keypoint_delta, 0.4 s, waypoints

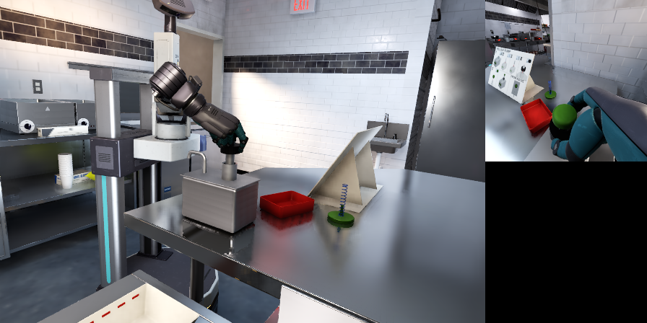R -25 134 804, 22 82 53, 92 0 -39, 47, tips 15 16 122, 24 78 123, 6 79 123, -8 28 64, -17 31 56. Base. Camera 1241, 1 22 98, 100 -6 0

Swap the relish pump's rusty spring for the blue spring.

R466401532601500462530500424t504536487i498482498m499478494r500500498l500500501
